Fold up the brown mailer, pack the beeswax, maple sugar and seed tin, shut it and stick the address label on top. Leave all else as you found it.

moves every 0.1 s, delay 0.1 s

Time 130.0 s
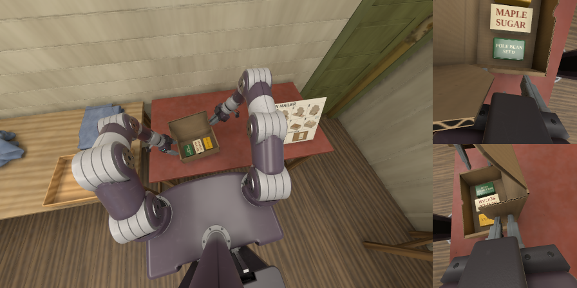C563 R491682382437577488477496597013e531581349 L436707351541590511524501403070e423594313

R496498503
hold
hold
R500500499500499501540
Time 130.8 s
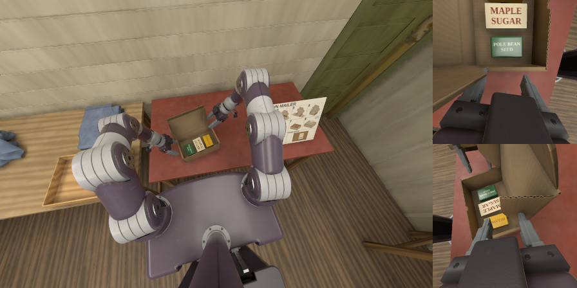C563 R489682381437577488477497597058e530581349 L436707351541590511523501403070e423594313

R515495489500500500500
R521491496
R525487500
R526484503501500498514
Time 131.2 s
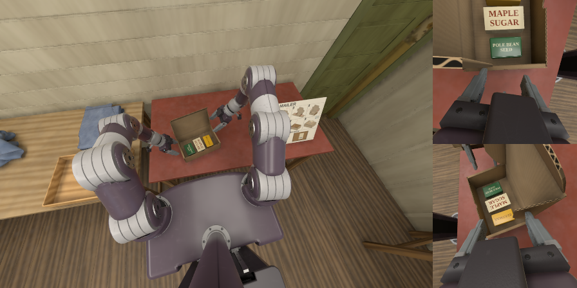C563 R497679377437576488477496597080e536576347 L436707351542590511523501403070e423594313

R517478511507502489500
R506472518513505478500
R500469522516507473500
R497466524517507473500
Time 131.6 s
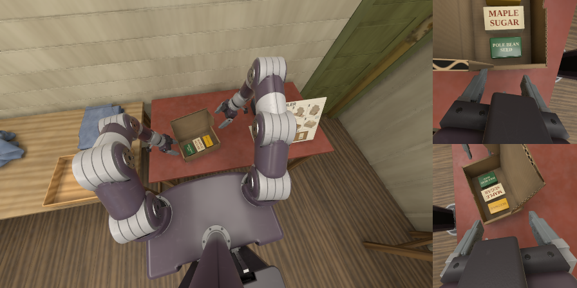C563 R503672381449586497480491597094e534566341 L436707351541590511523501403070e423594313

R491458525514504480500
R482451525511502488500
R468457515509501492500
R454469502508501493500
